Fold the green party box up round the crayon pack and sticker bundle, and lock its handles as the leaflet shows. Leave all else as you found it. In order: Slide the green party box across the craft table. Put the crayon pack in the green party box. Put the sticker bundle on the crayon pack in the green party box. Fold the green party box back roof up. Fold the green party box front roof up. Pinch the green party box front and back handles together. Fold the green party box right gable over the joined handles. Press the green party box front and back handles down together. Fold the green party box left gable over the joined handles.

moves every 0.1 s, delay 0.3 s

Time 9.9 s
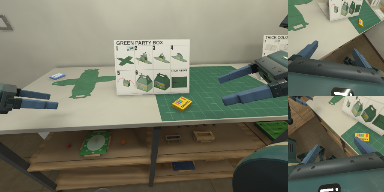C535 R548536313429563532543503590110e623561266 L423553323562558553574480435110e378575242 E481536

hold
R500498500 L500498500
R500491500e500491500 L500491500e500491500
R500483500e500483499 L500483500e500483500
R500477500e500477501 L500476500e500477501
R500474500e500475503 L500475500e500476502
R500474500e500475502 L500475500e500476501
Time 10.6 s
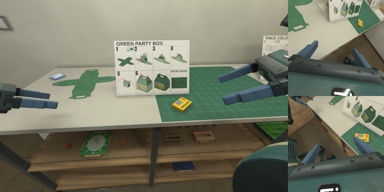C535 R548535313429563532543503590110e623561266 L423552323562558553574480435110e378576242 E481536

R500476500e500476500 L500476500e500476501
R500477500e500477500 L500476500e500477500
R500479500e500479499 L500479500e500478499
R500484500e499483497 L500483500e500481497
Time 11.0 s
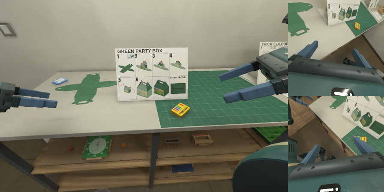C535 R548534313429563532543503590110e623561267 L423551323562558553574480435110e378575243 E481536

R500492500e499490496 L500491500e500489497
hold
hold
R500499500
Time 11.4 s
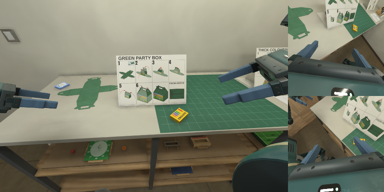C535 R548536313429563532543503590110e623561266 L423552323562558553574480435110e378575243 E481536

hold
hold
B500501499
B501503497
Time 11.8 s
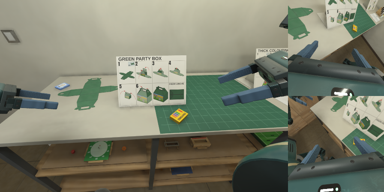C535 R548536313429563532543503590110e623561266 L423552323562558553574480435110e378575242 E481536

B501506495
B501509492
B502512489
B503515487
B504518485
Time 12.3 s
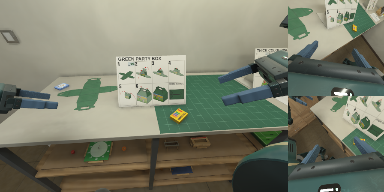C535 R548536313429563532543503590110e623561266 L423552323562558553574480435110e378575242 E481536

B504521482
B504523480
B504525478
B505527476
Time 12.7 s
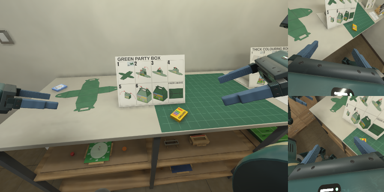C535 R548536313429563532543503590110e623561266 L423552323562558553574480435110e378575242 E481536

B506530473
B507532472
B507534470
B507535469
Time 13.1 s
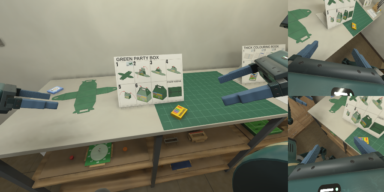C535 R548536313429562532543503590110e623561266 L423552323562558553574480435110e378575242 E481536

B507536468
B507537467
B507538466
B508540465
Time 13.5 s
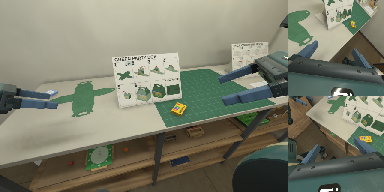C535 R548536313429562532543503590110e623561266 L423552323562558553574480435110e378575242 E481536

B508540465
B508540464
B508540464
B508540465
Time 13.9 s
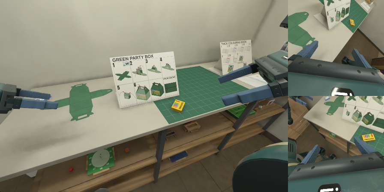C535 R548536313429562532543503590110e623561266 L423552323562558553574480435110e378575242 E481536

B508540465
B508540465
B508539466
B508538467
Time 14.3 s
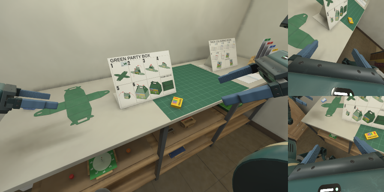C535 R548536313429562532543503590110e623561266 L423552323562558553574480435110e378575242 E481536

B507536468
B507535468
B507534470
B506532472
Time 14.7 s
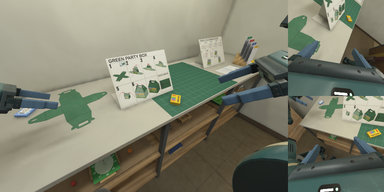C535 R548536313429563532543503590110e623561266 L423552323562558553574480435110e378575242 E481536

B506530474
B505528475
B505526477
B504523479
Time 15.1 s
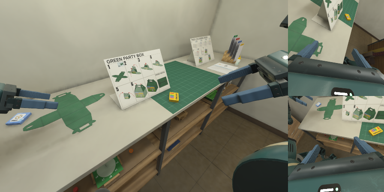C535 R548536313429563532543503590110e623561266 L423552323562558553574480435110e379575242 E481536

B504521482
B503518484
B503515487
B502512489
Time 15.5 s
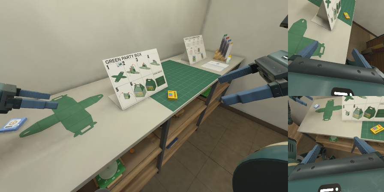C535 R548536313429563532543503590110e623561266 L423552323562558553574480435110e379575242 E481536

B502510492
B501507494
B501504497
hold
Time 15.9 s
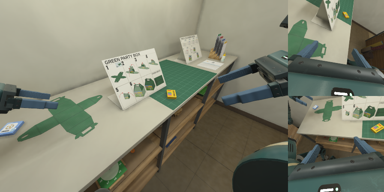C535 R548536313429563532543503590110e623561266 L423552323562558553574480435110e378575242 E481536

hold
hold
hold
E507503
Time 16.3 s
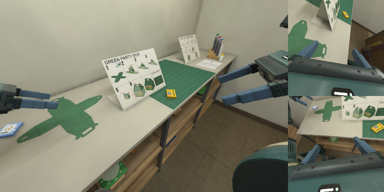C535 R548536313429563532543503590110e623561266 L423552323562558553574480435110e378575242 E481536

E528513
E556526
E575535
E574534
E551523
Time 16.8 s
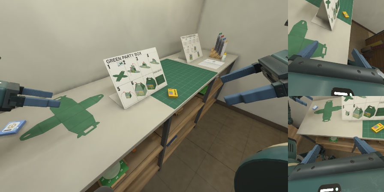C536 R550536311430563534546503589110e624560262 L426552326564558551572480433110e379574246 E483536

hold
hold
hold
hold
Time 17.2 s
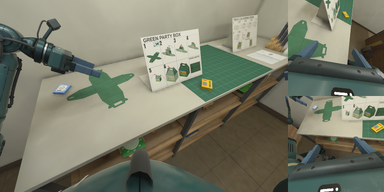C544 R572533295443563553570503572110e628558226 L456549344576558531550480415110e389572281 E500544

hold
hold
L492510507500500503500
L483520515499500506500
L475528521499499508500
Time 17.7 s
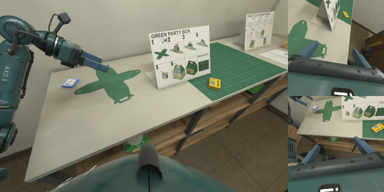C545 R574532292445563555572503569110e628557222 L460549346577558528547480414110e391571285 E502545

L472532525499499510500
L470535526499499511500
L470535526499499511500
L470534526499499510500
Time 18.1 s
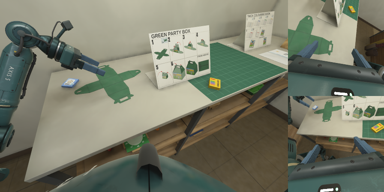C545 R574532292445563555572503569110e628557222 L453558352571565528549483414110e390571284 E502545

L470533526499499510500
L470534526499499511500
L469534526499499511500
L470534526499499511500
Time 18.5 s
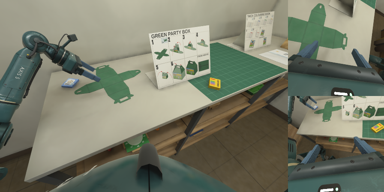C545 R574532292445563555572503569110e628557222 L440573364560575527551489415110e389569285 E502545

L471532525499499511500
L475528522499499509500
L481521517500499507500
L490512509500499504500
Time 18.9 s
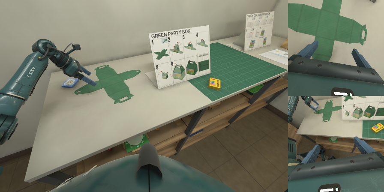C545 R574532292445563555572503569110e628557222 L427588375547585526553496415110e391566289 E502545

hold
L500500501
hold
hold
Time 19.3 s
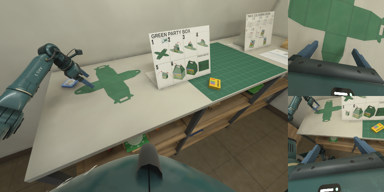C545 R574532292445563555572503569110e628557222 L420595381539588525554500416110e394564293 E502545

L501509501
L501518503
L501522503
L500519503
L500515501
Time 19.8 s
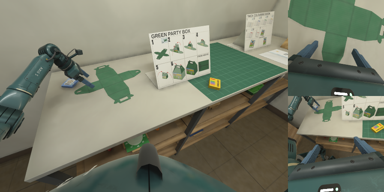C545 R574532292445563555572503569110e628557222 L420596381539588526554500416110e395565293 E502545

L500512500
L500507500
hold
hold
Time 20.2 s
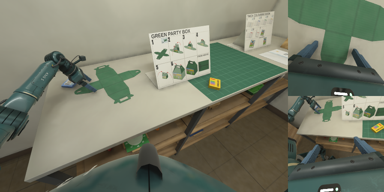C545 R574532292445563555572503569110e628557222 L420604382539588525554500416110e396567293 E502545

L500504500
L500503500500500500496
hold
L500503500500500501496
L500503501500500501496
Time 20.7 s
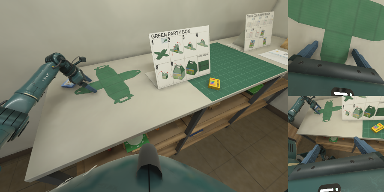C545 R574533292445562555572503569110e628557222 L420605382539588526554500416110e396567293 E502545

hold
L499503501500500500496
hold
L500503501500499500496
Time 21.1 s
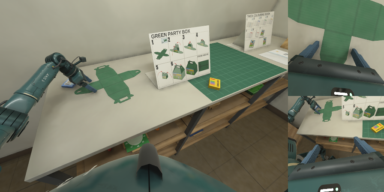C545 R574533292445562555572503569110e628557222 L420605382539588526554500416103e396567293 E502545

hold
L500503500500500501496
hold
L500503501500500500496
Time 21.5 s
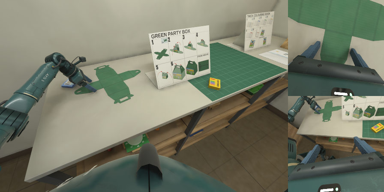C545 R574532292445563555572503569110e628557222 L420605382539588526555500416096e396567293 E502545

hold
L500503501500500500496
hold
hold
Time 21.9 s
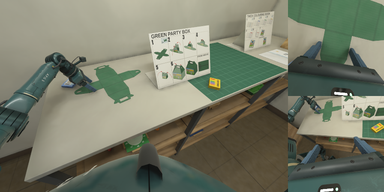C545 R574532292445562555572503569110e628557222 L420605382539588526554500416090e396567293 E502545

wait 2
L505502488e495510490
L510501476500501501500
L513501467500502501500
L515501465499503500500
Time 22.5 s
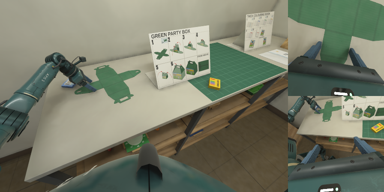C545 R574532292445563555572503569110e628557222 L421605382539588526555500416089e396567293 E502545

L516501463499503499500
L515501464
L515501464500502500500
L515501465500503500500
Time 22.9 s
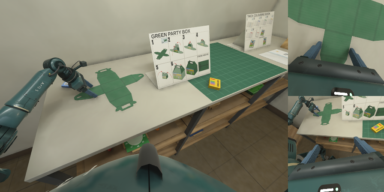C545 R574533292445563555572503569110e628557222 L426605368539588525552501415089e390573284 E502545

L515501465500503500500
L515501465499503500500e490503479
L515501465
L515501465500502500500
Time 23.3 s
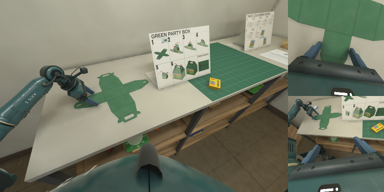C545 R574533292444563555572503569110e628557222 L432605353540588524550501413089e383574273 E502545

L515501465500502500500
L515501465500503500500
L515501465500503500500
L515501465
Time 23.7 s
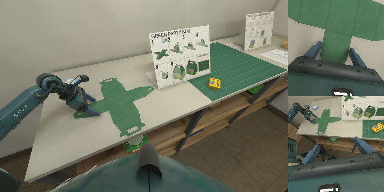C545 R574532292444563555572503569110e628557222 L439605338541588523547501412089e379574264 E502545

L515501465499502500500
L515501466499503500500
L514501468500503500500
L512501473
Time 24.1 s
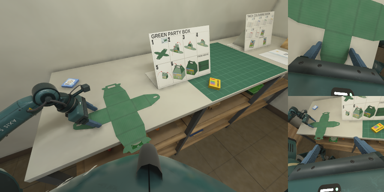C545 R574532292445563555572503569110e628557222 L445605323542588522545501411089e374572256 E502545

L507501484500501500500
hold
hold
hold
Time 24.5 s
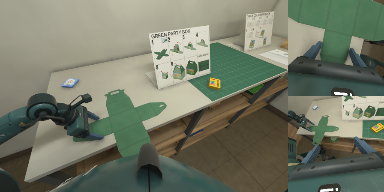C545 R574532292445563555572503569110e628557222 L451605311542588520542500409089e372569251 E502545

hold
Re500504506
Re499509513
Re499511517
Re498510518
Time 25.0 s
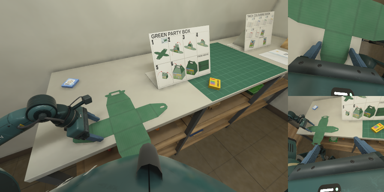C545 R574532292445563555572503569110e628557222 L451605310543588520542500409089e371569250 E502545

Re498510518
Re497510519
Re497510520
Re496510521
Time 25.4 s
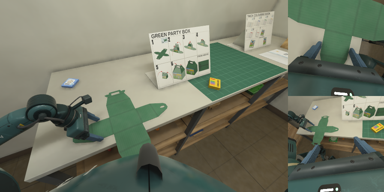C545 R574532292445562555572503569110e628561228 L451605310543588520542500409089e371569250 E502545

Re495510523
Re494509524
Re493509525
R499501500e491508527
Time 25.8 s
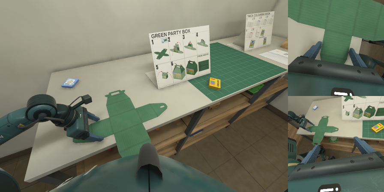C545 R574532292445562555572503569110e626566237 L451605310543588520542500409089e371569250 E502545

Re490508529
Re490506528
Re492503521
hold
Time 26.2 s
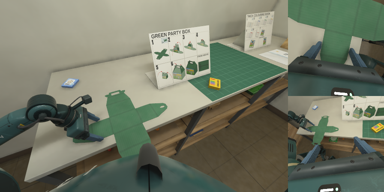C545 R574533292445562555572503569110e623570248 L451605310543588520542500409089e371569250 E502545

hold
R504507514499504500500e502502488 L500500500500500500521
R509514528497510499496e506502476
R512521538496514499500e509498468
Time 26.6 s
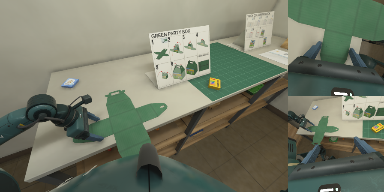C545 R574532292445562555572503569110e620571256 L451605310543588520542500409089e371569250 E502545

R514523544497517499496e511491467 L500498500
R515525547497518499500e510488476 L500486501
R516526547496518498500e508487489 L498472503500499500500
R516526547496518499500 L488469514501495500500
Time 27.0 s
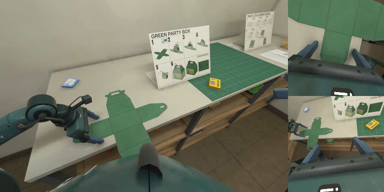C545 R578539304454565560582505557104e622571248 L451605310543588520542500409110e371568250 E502545

R516525547497518499496 L477474526501490500500
R515524547497518499500 L468483535500486500500e498494503
R516524547497519498500e506477515 L464490540501484499497
R516525545497518498500e497494528 L463494541501484499500
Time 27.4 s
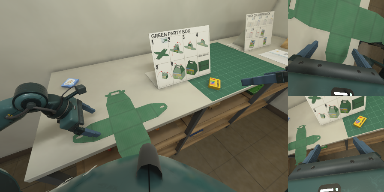C545 R584550324471570565594507534100e626565242 L447594314541588523546501411110e370566253 E502545

R515525545497518499496e489510537 L462494542501484500500
R515525547496518499500 L462493542501484500500
R514525546496518499500 L462494542501484500497
R514525545496518499500 L461494541501483500500
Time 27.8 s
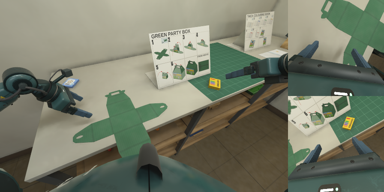C545 R591561343490574567599505509096e628558248 L432590331536588532565500424107e370564254 E502545

R514525545497518498496 L461493541501483500500
R514524544497518498500 L461494541501484500500
R514524543497517499500 L461494541502483500500
R512521537497515499500 L461494541502483500500
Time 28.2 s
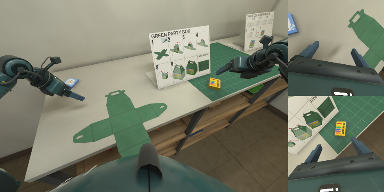C545 R597572363508578562598504482092e619564266 L415587349528587540582500442104e372565260 E502545

R509516528498512499500 L461493541501483500497
R505508516499507499500 L461493541501483500500
L462494539502484500496
R500500501 L467495533502486500500
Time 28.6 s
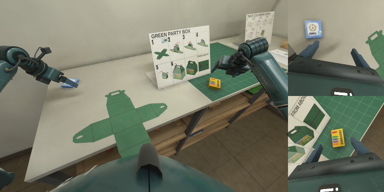C545 R602581379523581554592501460092e608566281 L399585366518587547593500463104e376565269 E502545

L474495527501489500500
L486497516501494501500
L495499506501498501500
hold
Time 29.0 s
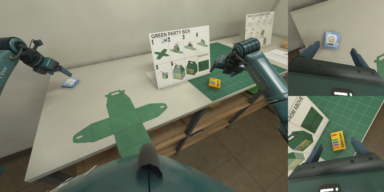C545 R603582382525581553590500457092e605565285 L384582381509586550599499484100e382562282 E502545

hold
R503515505
R506530509
R506539510
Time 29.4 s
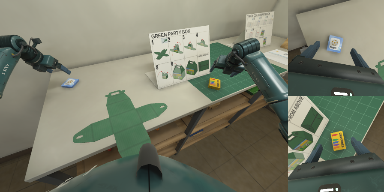C545 R603582382525581553590500457092e605565285 L382582384507586551599500487100e384560285 E502545

R506537509
R504533506
R502525505
R501515502
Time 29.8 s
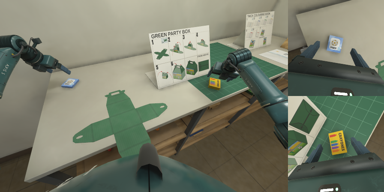C545 R605595385525581553590500457092e604568285 L382582384506586551599500487100e384560285 E502545

hold
hold
hold
R500501500
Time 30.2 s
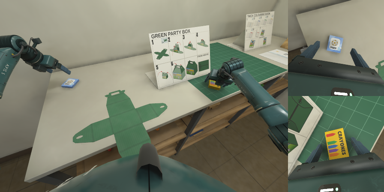C545 R606604387525581553590500457092e602571285 L382582384506586551599500487100e384560285 E502545

R500501501500499500460
R500501500500499500460
R500500500500500500460
R500500500500500500460
R500500500500500500460
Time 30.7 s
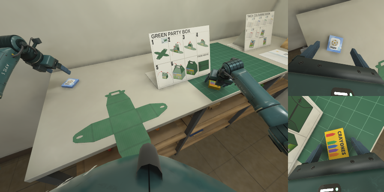C545 R606604387525581553590500457089e602571284 L382582384506586551599500487100e384560285 E502545

R500500500500500500460
R500500500500500500490
R500500500500500500490
R500498500500500500490
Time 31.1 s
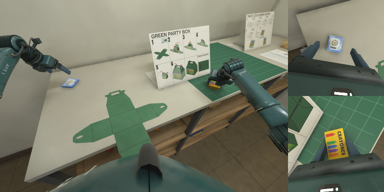C545 R606604387525581553590500457059e602571284 L382582384506586551599500487100e384560285 E502545

R499486500
R495473499500498500500
R484473493500492500500
R473482488500485500500e507503491
R466492486500482500500
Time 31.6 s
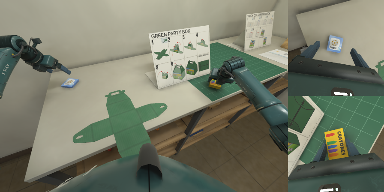C545 R606600387525581553591500458058e602571285 L382582384506586551599500487100e384560285 E502545

R464498485500481500500
R464500485500481500500
R463501485500481501500
R463501484500481500500
